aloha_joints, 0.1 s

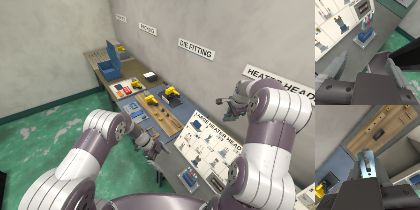R joints 23 21 17 82 -8 46 69, 505 -398 297, 19 -18 -97, -98 -6 -18, 35. L joints -14 7 66 82 58 54 -148, 317 -32 151, -29 -63 -72, -91 42 0, 94. Torso joints 747. Base. Camera 25 0 828, 73 1 -69, 1 -100 0
[-0.244, 0.120, 1.151, 1.423, 1.012, 0.936, -2.584, 1.00, 0.397, 0.371, 0.302, 1.423, -0.132, 0.801, 1.206, 0.37, 0.747, 0.000, 0.000, 0.000]

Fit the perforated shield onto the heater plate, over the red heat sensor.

[-0.244, 0.119, 1.152, 1.423, 1.013, 0.935, -2.585, 1.00, 0.362, 0.214, 0.308, 1.538, -0.141, 0.830, 1.389, 0.32, 0.747, 0.000, 0.000, 0.000]
